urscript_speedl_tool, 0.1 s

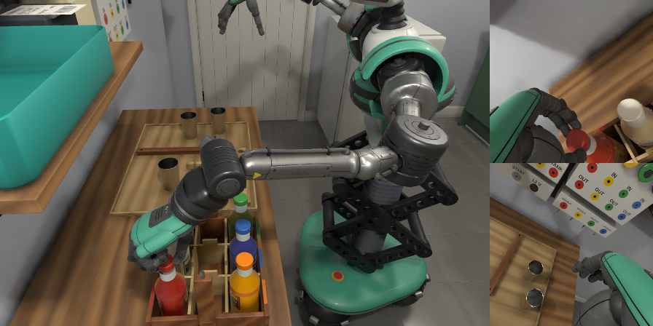R -10 270 1046, 0 100 0, -99 0 17, 96, tips 15 -12 123, 21 106 124, 4 106 125, -13 107 122, -28 104 102. L -134 461 365, 1 100 1, 100 -1 8, 21, tips 16 -29 124, 24 -65 125, 6 -64 125, -10 -43 56, -22 -42 51. Base. Camera 641, 0 58 81, 100 0 0

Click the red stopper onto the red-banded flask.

speedl(in_tool([0.000, 0.000, 0.000, 0.00, 0.00, 0.00]), a=5) # right
rq_move(0) # right
set_thumb([0.000, 0.000, 0.000]) # right
set_index([0.000, 0.000, 0.000]) # right
set_middle([0.000, 0.000, 0.000]) # right
set_ring([0.000, 0.000, 0.000]) # right
set_little([0.000, 0.000, 0.000]) # right
speedl(in_tool([0.002, 0.001, 0.041, 0.00, 0.00, 0.00]), a=5) # left
rq_move(249) # left
set_thumb([0.015, -0.081, -0.065]) # left
set_index([-0.006, 0.046, -0.025]) # left
set_middle([0.000, 0.045, -0.030]) # left
set_ring([0.000, 0.000, 0.000]) # left
set_little([0.000, 0.000, 0.000]) # left
set_base([0.000, 0.000, 0.00])
